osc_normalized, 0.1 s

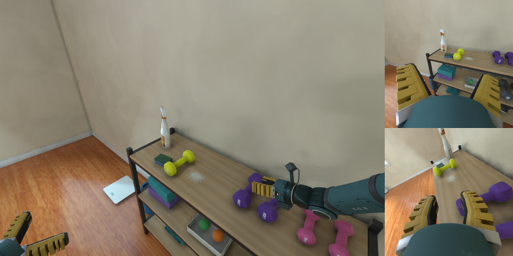R 562 -285 188, 73 59 -33, 55 -80 -22, 45. L 396 344 252, 92 -38 -7, -39 -91 -17, 87. Camera 101 -5 676, 88 -5 -47, -6 -100 0

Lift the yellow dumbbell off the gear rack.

[0.086, 0.076, -0.051, 0.041, 0.103, -0.025, 0.01, 0.000, 0.000, 0.000, 0.000, 0.000, 0.000, -1.00]
